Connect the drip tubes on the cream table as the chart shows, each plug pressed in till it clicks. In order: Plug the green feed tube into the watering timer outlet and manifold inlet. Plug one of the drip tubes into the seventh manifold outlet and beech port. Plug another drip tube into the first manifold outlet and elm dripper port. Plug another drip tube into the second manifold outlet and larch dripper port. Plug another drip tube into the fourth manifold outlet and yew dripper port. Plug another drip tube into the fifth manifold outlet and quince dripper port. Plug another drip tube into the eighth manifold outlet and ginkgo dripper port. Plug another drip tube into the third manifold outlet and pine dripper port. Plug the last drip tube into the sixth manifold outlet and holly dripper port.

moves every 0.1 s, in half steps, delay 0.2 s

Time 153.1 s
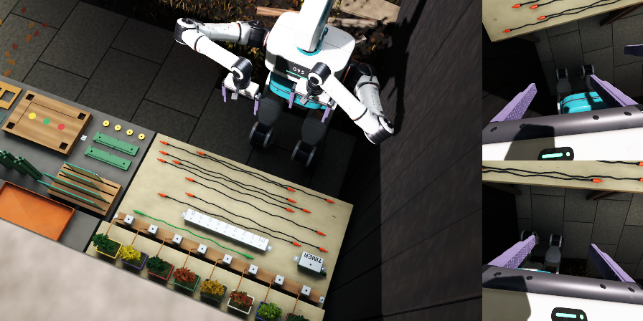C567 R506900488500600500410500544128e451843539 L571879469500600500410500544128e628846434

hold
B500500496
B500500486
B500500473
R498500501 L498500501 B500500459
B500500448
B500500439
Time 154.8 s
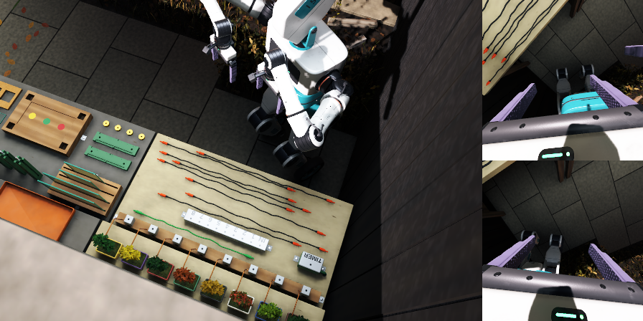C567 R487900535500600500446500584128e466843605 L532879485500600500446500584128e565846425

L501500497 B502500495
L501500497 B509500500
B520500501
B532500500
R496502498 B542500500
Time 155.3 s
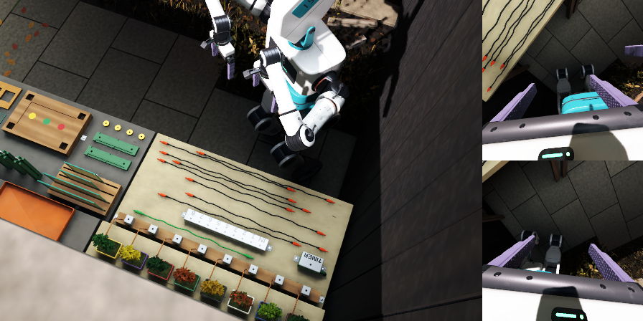C567 R485899538500600500450500587128e468843611 L528879486500600500450500587128e556846425

B550500500
B557500500
B562500499
B565500499
B565500500
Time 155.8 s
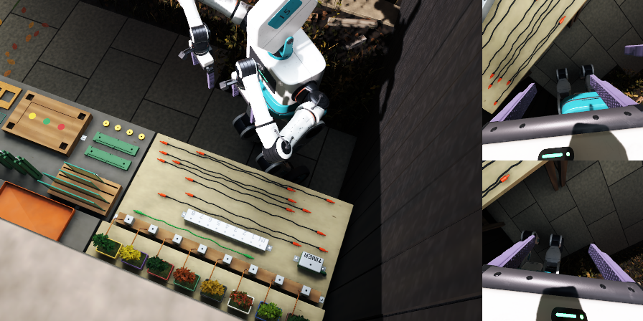C567 R462900525500600500450500587128e448843599 L505879473500600500450500586128e536846414

B564500500
B561500500
B557500500
B550500500
B541500500
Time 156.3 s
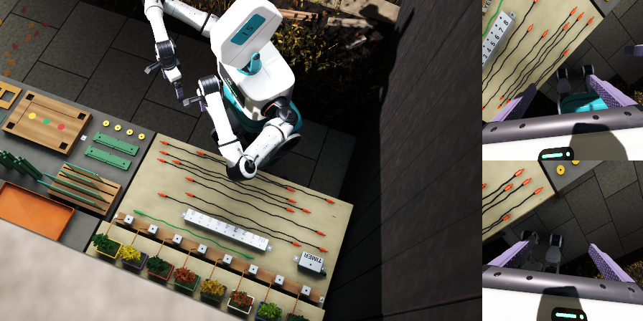C567 R431900507500600500450500587128e417843581 L475879455500600500450500587128e505846396

B531500500
B521500500
B510500500
B502500503
B499500511
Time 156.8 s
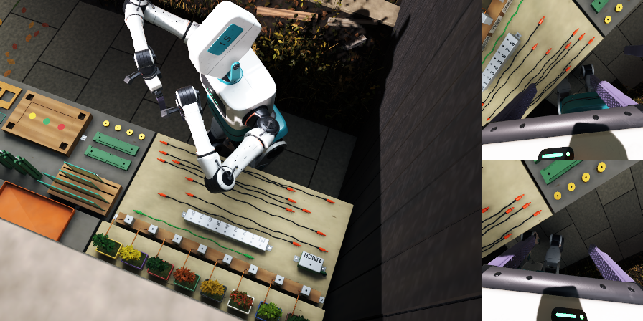C567 R415900498500600500450500587128e399843571 L459879446501600500450500587128e487846386

B500500522
B501500533
L501500497 B501500542
B500500551
R502500499 B500500559
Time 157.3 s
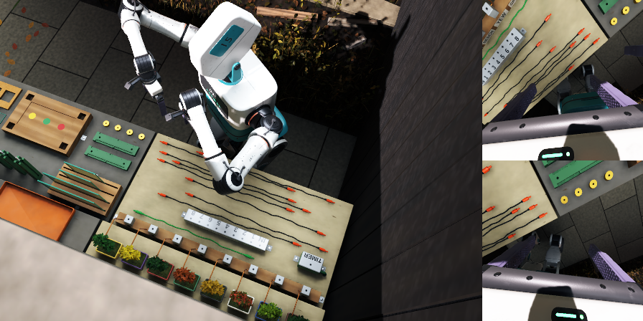C567 R416900491500600500443500582128e395843564 L464879443500600500443500582128e494846384

R501500497 B500500566
B500500571
B500500575
B500500577
B500500579
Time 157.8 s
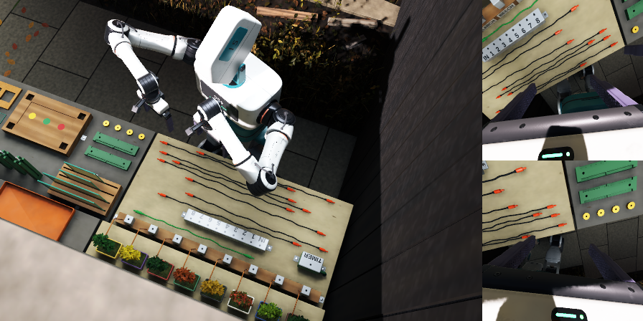C567 R422900469500600500425500566128e384843536 L480879433500600500425500566128e522846384

B500500579
B500500577
B500500574
B500500570
B500500564
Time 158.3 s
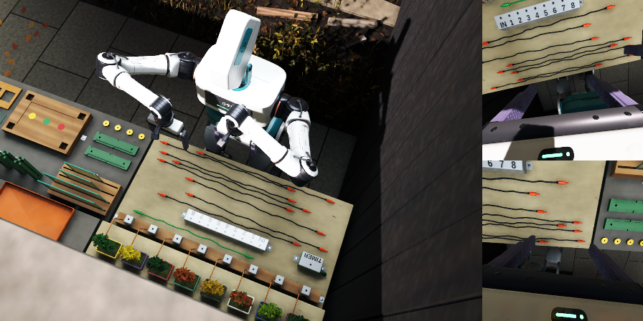C567 R437900445500600500409500541128e380843498 L502879428500600500409500541128e557846393

B500500557
B500500549
B500500540
B500500530
R498500501 B500500520
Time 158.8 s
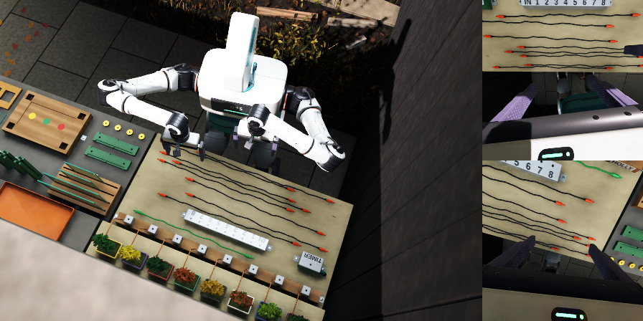C567 R451900431500600500402500520128e386843468 L519879429500600500402500520128e582846408

B500500510
R498500501 L498500501
hold
hold
hold
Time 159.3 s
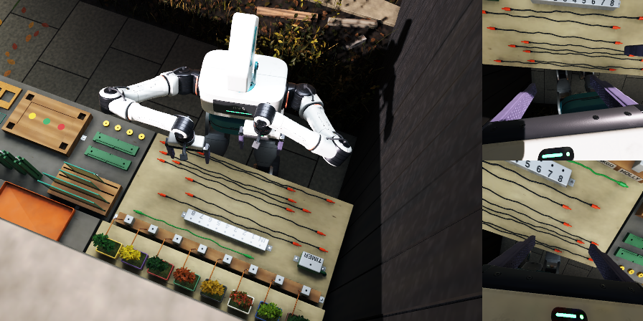C567 R455900428500600500401500515128e388843460 L523879429500600500401500515128e588846413

R491498487496500501460 L494500480496500501460e503490505
R479496473491500501460 L485498457488500501460e508476512
R463492453485500503460 L474498426479500505460e508462519
R453490438476500504500 L465498403470500506460e509454523
R449488428473500504460 L462498388466500506460e504450527
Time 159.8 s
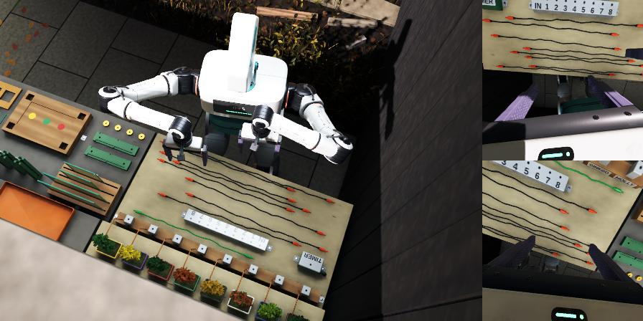C567 R452899424499600496401500515127e387844461 L521879423500600494401500515108e588843414

R446488425472500505460 L460496385466500506460e498454526
R445488426472500505460 L459496383464500508462e489474512
R446488428475500505460 L461496386464500508500e482494498
R452488433476500504460 L463496397467500505500e480504492
R460490445479500505500 L469498412472500505500e482506491
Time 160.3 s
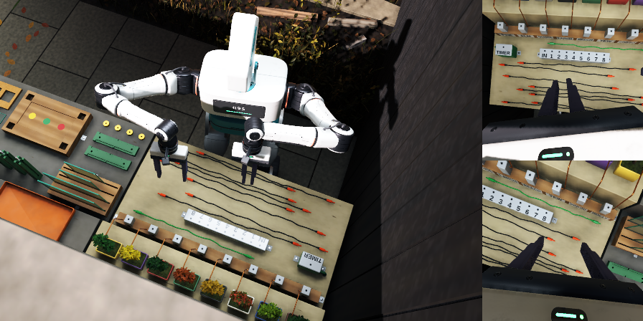C567 R438896404496596472401500515088e382847467 L510878393495593465401500515020e588833419

R471494461485500503460 L477498438481502504500
R484496477491500501460 L487498463488500503500
R493498490496502501471 L493500483
hold
R500500500
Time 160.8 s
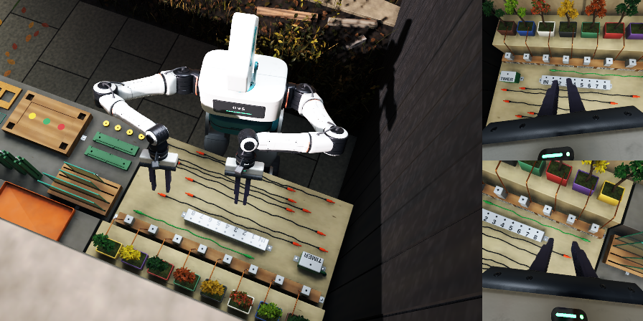C567 R429894393494591459401500515032e380850470 L504878375492585448401500515019e583834417

L500500500
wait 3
L496506505502500503500
L489512512507500507500e504500502
L480520521513500513500e507498503
L471524529518498519500e509500503
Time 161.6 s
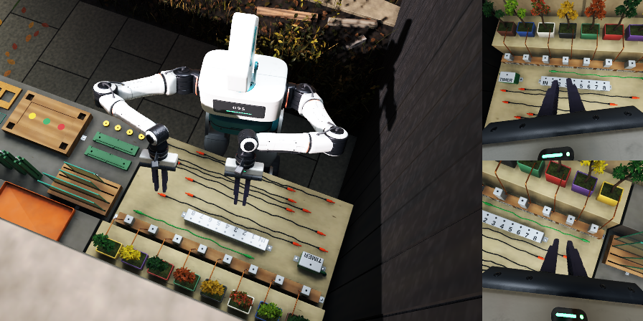C567 R429894393493591459401500516019e380850470 L504878375491585449401499515019e584834417

L464530539523496523500e511502502
L458530548529494529500e514502503
L449528557536492536500e517502503
L445522564542486539500e519504504
L441512569549482544500e522506504
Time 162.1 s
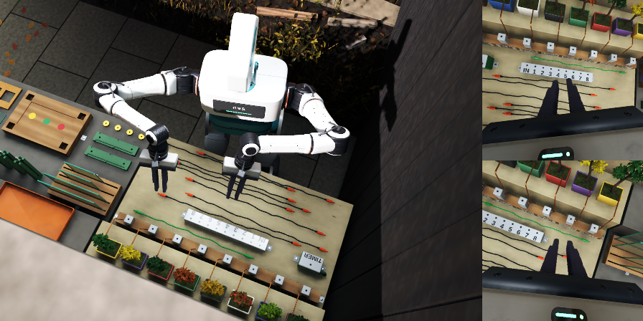C567 R429894393493591459401500516019e380850470 L495885384476590465403478510019e586834418

L436500570556476547500e523506506
L435484564561468550500e523506506
L434466552567462551500e526508506
L436448534572454552500e528508505
L444436510575448553500e529510507
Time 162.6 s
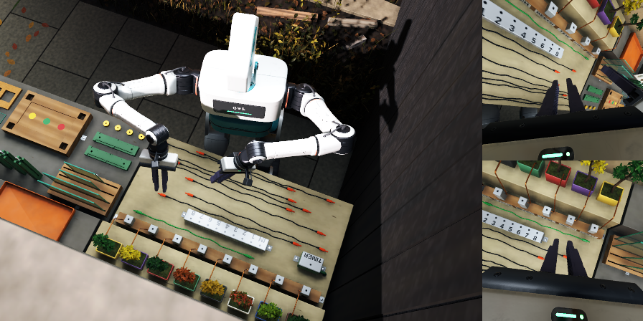C567 R429894393493591459401500516019e380850470 L479887402443582497422444471019e591835419

L456428479579442552500e530510509
L471428447582436553500e530512509
L490434415583430550500e530512509
L514450389582428548500e528512510
L537468370580424547500
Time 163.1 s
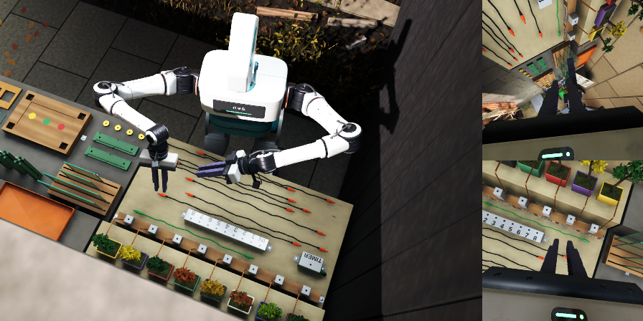C567 R429894393493591459401500516019e380850470 L465870401409541503481465408019e598837421

L563494358579422541500
L586520356575422539500
L607546366571420536500
L626568383567420531500
L635582403561424526500
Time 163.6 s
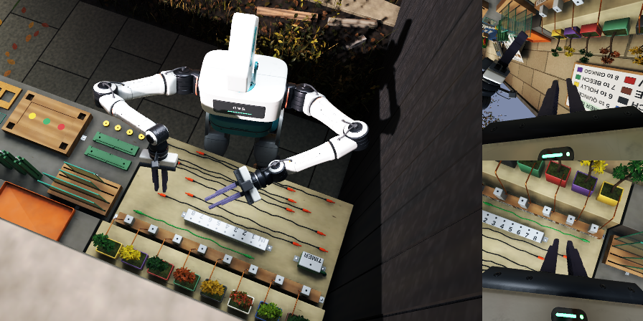C567 R429894393493591459401500516019e380850470 L478865366412517455548542423019e606839424

L637592428555428520500
L634596452550432517500
L626592475542438512500
L615586491537444508500
L600574502532452507500
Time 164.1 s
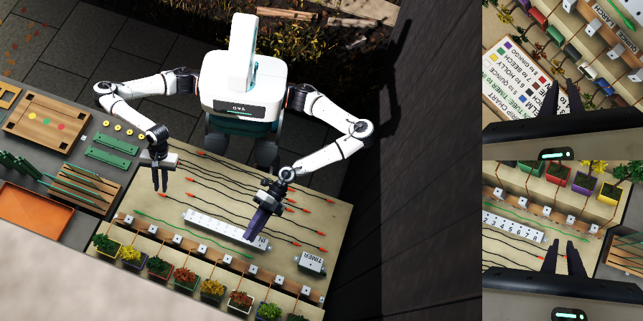C567 R429894393493591459401500516019e380850470 L514887342452536420560580501019e612841427

L582562510527460504500e505500504
L564548512520470501500e499494503
L544532511514480500500
L524520507507488500500
L509508503503494501500
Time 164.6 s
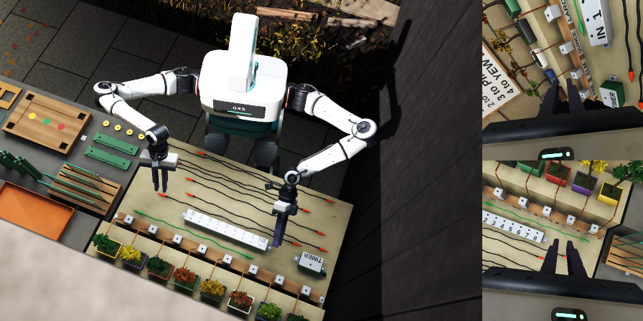C567 R429894393493591459401500516019e380850470 L540906343484557419545577545019e615843429

hold
hold
hold
hold
hold
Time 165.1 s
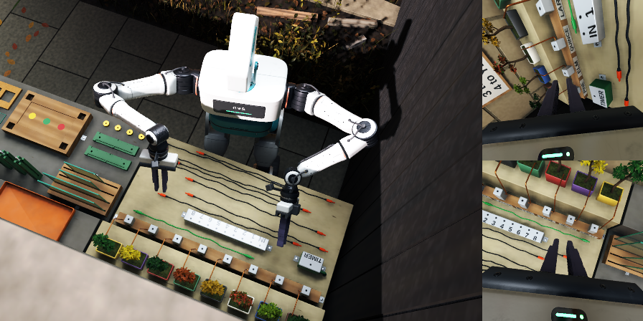C567 R429894393493591459401500516019e380850470 L544909344488560421542575551019e615843429

R503500501
R510502500499500496500
R526504502500500490500
R546506507504500481500e502496499
R568508511505502472500e503494498
R588506515506506462500e504496495
R604502521512508453500e502496496
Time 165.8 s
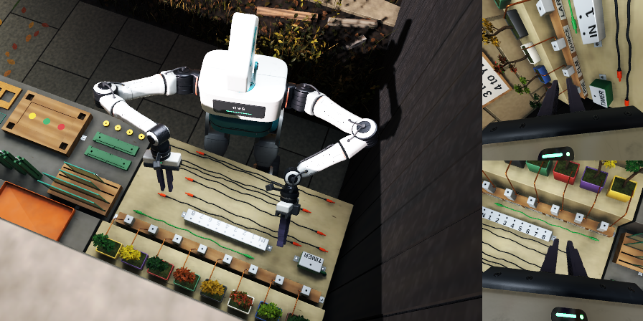C567 R437895394503592460402510516019e380850470 L544909344488560421542575551019e615843429

R621494529516510445500e504498492
R633484535521514439500e506496491
R640470542530518434500e506494491
R644452547538522428500e508496490
R643434546546528425500e507498488
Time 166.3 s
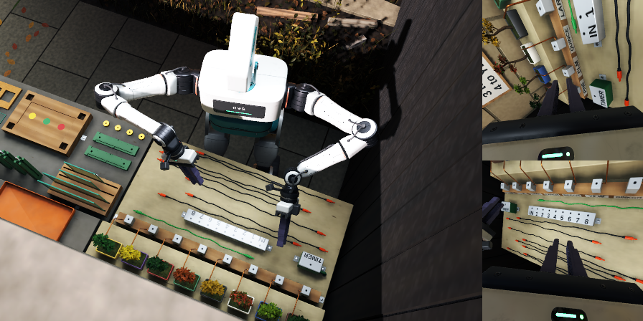C567 R468893402542586471420551531019e381848468 L544909344488560421542575551019e615843429

R634416540555534421500e506496491
R622402530564536420500e508494490
R604392514572540422500e508498487
R583390494581542423500e510498486
R561396473587544426500e510498486
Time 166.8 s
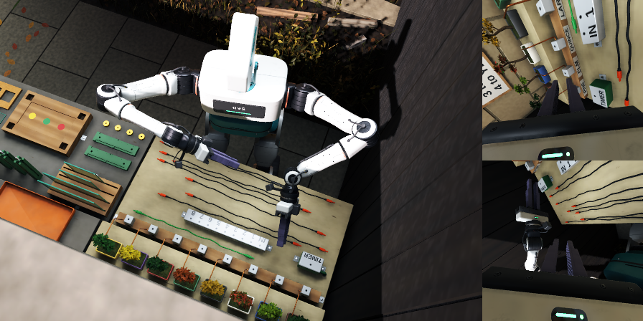C567 R504872412586550485480559578019e384846464 L544909344488560421542575551019e615843429

R539408451592548430500e509502484
R520428433595550433500e509500484
R501452420596550435500
R483482412595550440500
R468512411592552447500e511496488
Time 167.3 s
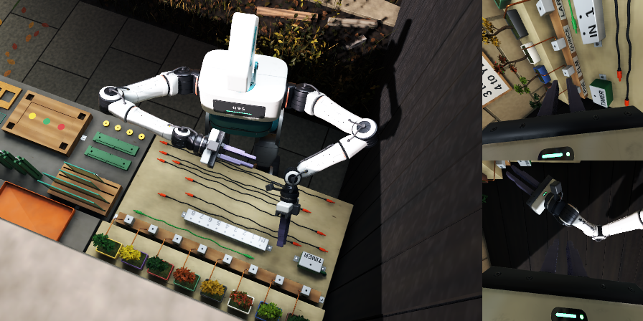C567 R516848400594508466535473590019e387844461 L544909344488560421542575551019e615843429

R458536417587552453500e511500488
R451560429581552459500e511498488
R448572441574550464500e512494489
R446580457566548469500e510492490
R448582473561546475500
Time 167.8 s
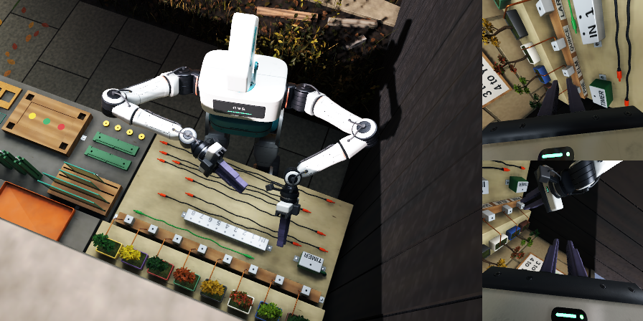C567 R506856378571513431533407517019e390843457 L544909344488560421542575551019e615843429

R449580486552542481500
R455572494543538485500
R461562500536532490500
R469548504529524492500
R477534506521518495500
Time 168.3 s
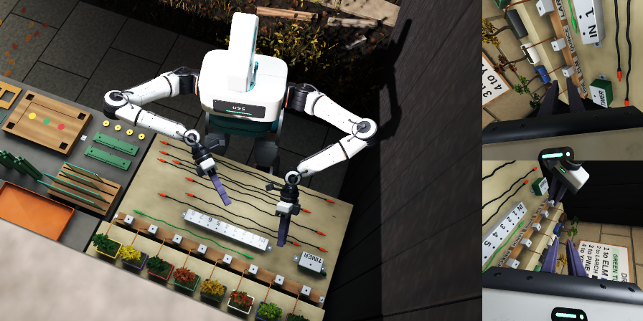C567 R493878373546539420508409460019e392842455 L544909344488560421542575551019e615843429

R486522505512512499500
R494508502504504499500e504492502
hold
hold
hold
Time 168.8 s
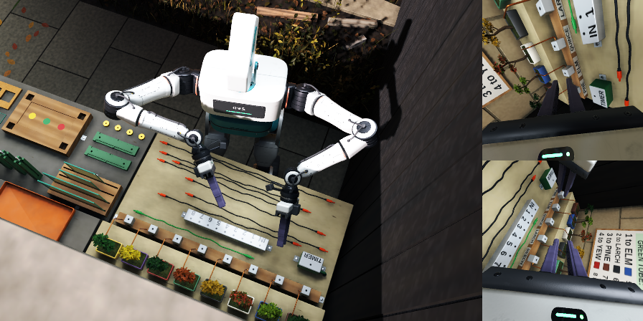C567 R489884374538548421500415448019e394841454 L544909344488560421542575551019e615843429

R485502503504504502500 L493500500
R465504505509508506500 L483502500e489508488
R441508506515514511500 L471504500e484516480
R425514508521520517500 L464508500e476510475
R419520509524522517500 L463512499
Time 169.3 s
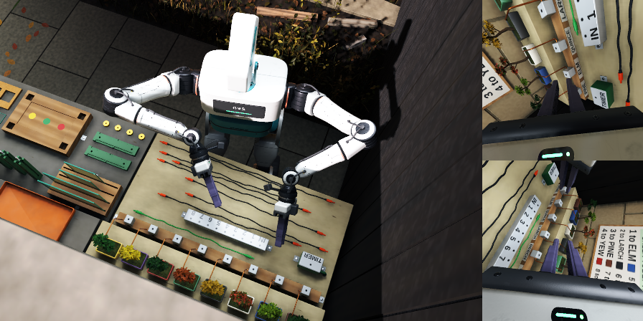C567 R483885375533553422500417444019e393840456 L541909344488560421542575551019e614844428

R417526510527522518500 L461514500
R419530509527522518500 L461516500
R422532510525522519500e508484504 L463516499
R422534510525524519500 L464520500
R422536510525524519500 L464520500
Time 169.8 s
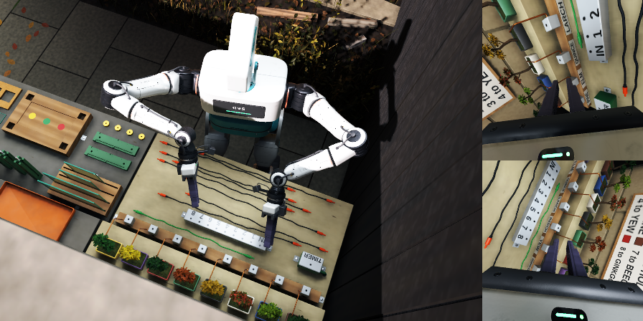C567 R461891377508573432499432426019e392835461 L531913344488560421542575551019e606845421

R425540510527522518500 L466522499
R426542509526522516500 L466524499502500499500
R428542508524524517500e518496480 L466524499504498495500
R429542510525522519500e522496475 L468526500507496493500
R436540510521520517500e519504475 L473524499515490487500
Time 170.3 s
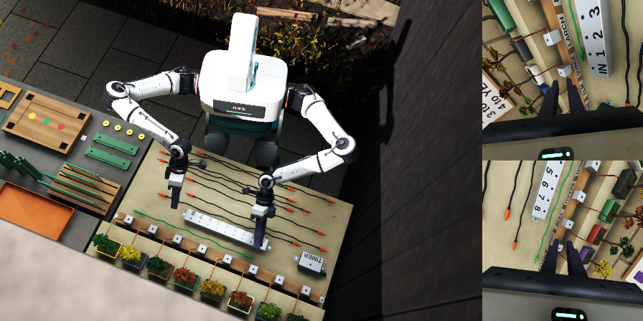C567 R442901380485586451493449414019e394834459 L522918343489560421542575551019e596848415

R444540507520518515500e519508475 L478522500521484481500
R448538506519518514500 L478522500523484477500
R451536507519516514500 L481524501526484478500
R453540506519516514500 L482524502526482478500
R453542506517516515500 L482522502525482476500
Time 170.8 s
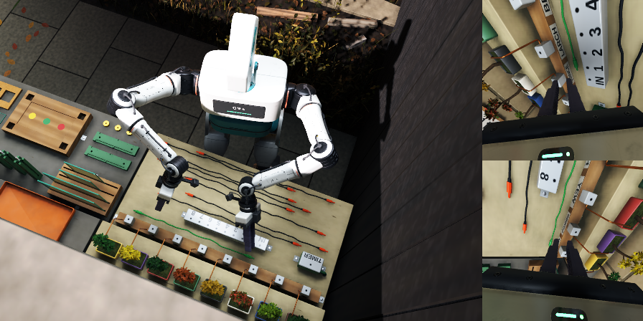C567 R424913382463590476481468407019e399835453 L514925343509573432546557568019e577847410

R457542505516516513500 L483524500525484476500
R457544505518516512500e515538465 L486526500524484479500
R462546504518516512500e515544465 L487526499524484479500
R466546504516516513500 L489526498521484478500
R471552503512512511500 L492528498516486482500
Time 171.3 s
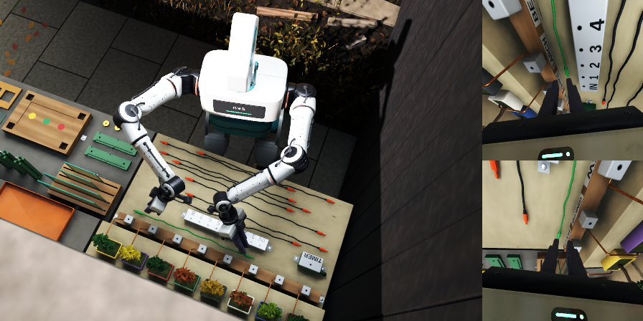C567 R412925384450587499470482406019e404842444 L510932344535583456543528586019e552854408

R473558504510508508500 L494528499513490487500
R481550504506504505500 L497522499
R493536500501502502500 L499516498501498497500
R500518500 L502508496
hold
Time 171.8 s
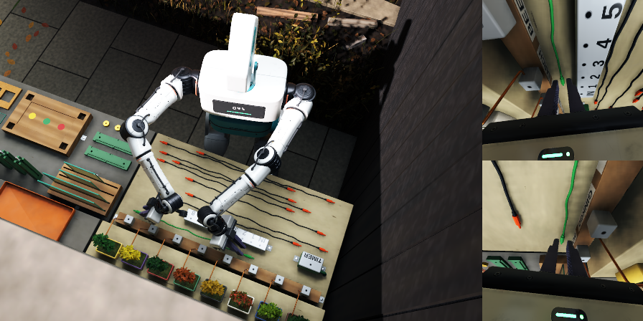C567 R405938385444582512463488408019e409853437 L508939344548582471537511592019e530870414

hold
hold
hold
R489506505 L513504494
R475512510500498500500 L524510489
R472522509e473522511 L524520486
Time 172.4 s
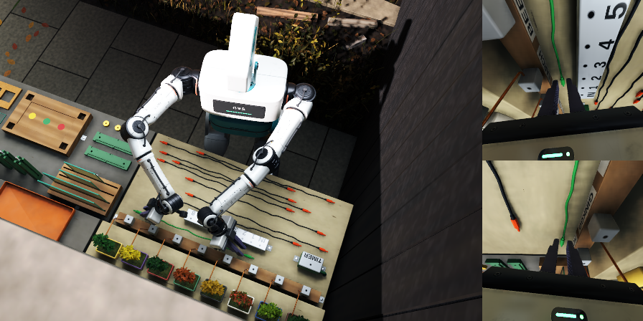C567 R405940385444582512463488408019e408854436 L508940344549582470537511592019e528872415

R479528505e477536506 L517528489
R487524502e486526505 L510526493
R496516501 L505516497
L501506497
L499502498
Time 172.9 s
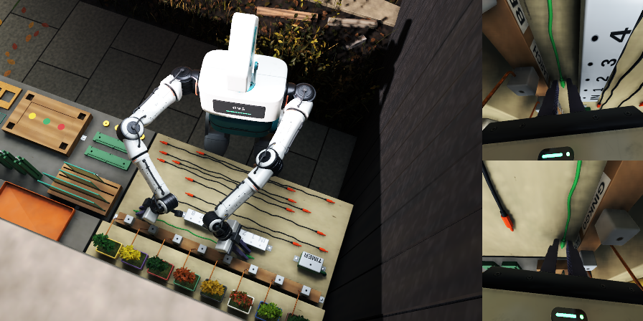C567 R400945386444582511463488408019e403860438 L513945341549582471537511592019e532874413

hold
R500502500500500500481 L500500500500500500481
hold
hold
hold
hold
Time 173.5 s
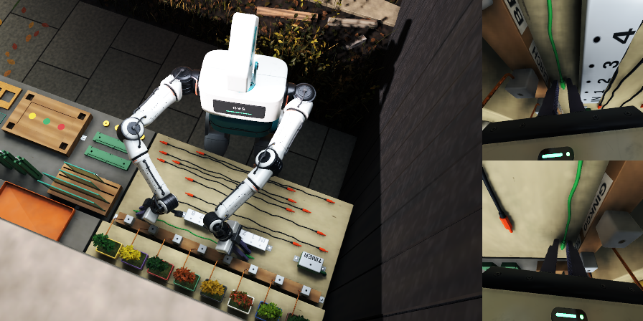C567 R400946386444582511463488408019e403860438 L513946341549582470537511592019e531875413

hold
hold
hold
R499484498 L500490500
R502462499 L500476500498498501500
R507432500497502495500 L501456502495494506500
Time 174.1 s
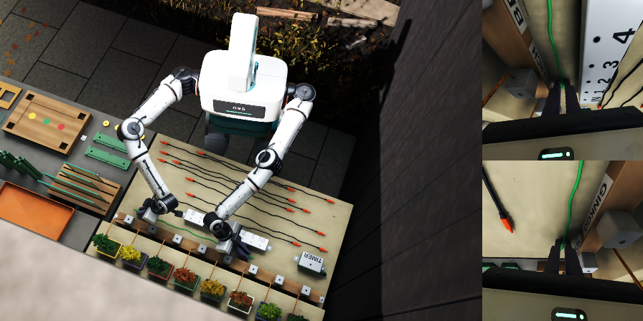C567 R400946386444582512463488408011e403860438 L513946341549582470537511592011e531875413

R514414503492504491500 L502446503491488511500
R523418501488508486500 L505444504487482516500
R534432496486510483500e487464523 L506452505485476520500
R546446493483510482500e492470517 L508456504484474523500
R554454490483508482500e496476512 L511456505484474523500
